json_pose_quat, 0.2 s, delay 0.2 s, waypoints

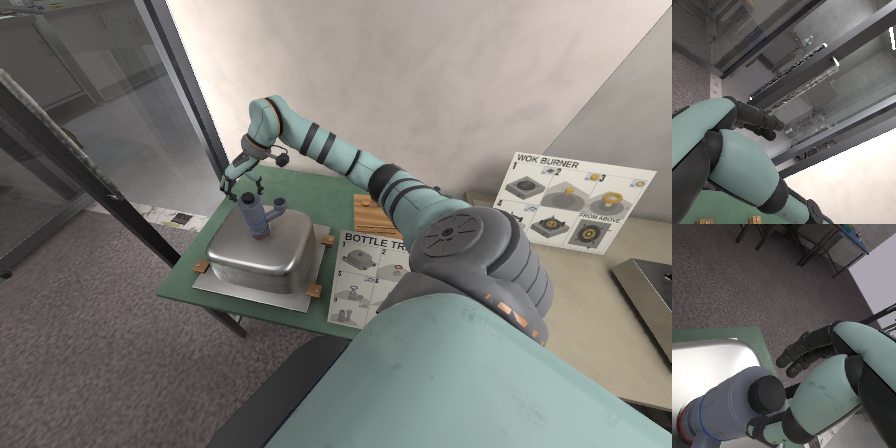R 517 -209 303, 0 0 -100, 41 91 0, 50, tips 12 8 104, 18 70 105, 3 70 105. L 480 149 432, 43 -90 10, -88 -39 27, 81, tips 13 10 103, 18 -89 104, 3 -89 105. Base. Head -46 49. Camera 74 -57 708, 42 -47 -78, -72 -70 4
{"right": {"position": [0.517, -0.209, 0.303], "rotation": [0.002, 0.211, 0.978, 0.000], "gripper": 0.050, "thumb": [0.012, 0.008, 0.104], "index": [0.018, 0.070, 0.105], "middle": [0.003, 0.070, 0.105]}, "left": {"position": [0.480, 0.149, 0.432], "rotation": [0.478, 0.612, -0.277, 0.566], "gripper": 0.081, "thumb": [0.013, 0.010, 0.103], "index": [0.018, -0.089, 0.104], "middle": [0.003, -0.089, 0.105]}, "base": [0.000, 0.000, 0.000], "head": [-0.802, 0.853]}

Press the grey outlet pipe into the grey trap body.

{"right": {"position": [0.520, -0.223, 0.358], "rotation": [0.030, 0.130, 0.991, 0.005], "index": [0.019, 0.070, 0.105], "middle": [0.003, 0.071, 0.105]}, "left": {"rotation": [0.477, 0.612, -0.278, 0.566]}, "base": [0.000, 0.000, 0.001], "head": [-0.801, 0.852]}
